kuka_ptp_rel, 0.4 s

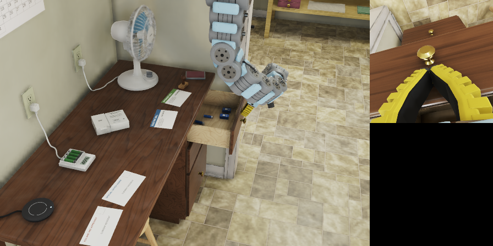R joints 91 -1 24 23 73 -29 -91, 59 -338 88, 41 0 -91, 0 100 0, 0. Torso joints 388. Base. Camera -142 1401 1262, 23 -78 -58, -96 -28 0

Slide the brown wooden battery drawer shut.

PTP_REL {A1 -1.73, A2 0.21, A3 -5.38, A4 -0.95, A5 1.70, A6 0.29, A7 -2.33}
